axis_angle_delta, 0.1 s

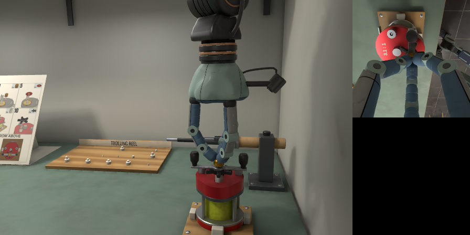R 416 -210 151, 1 -1 -100, -97 23 -1, 3, tips 0 -7 146, 10 5 147, -8 6 146. Base. Camera -31 -373 309, 86 47 -20, 47 -88 -3

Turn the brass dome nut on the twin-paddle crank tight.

rotation: 0.34 0.94 0.07 0.2; gripper: 0.0; thumb: 0.0 1.1 -0.6; index: -1.6 -0.9 -1.0; middle: 1.5 -1.0 -1.0
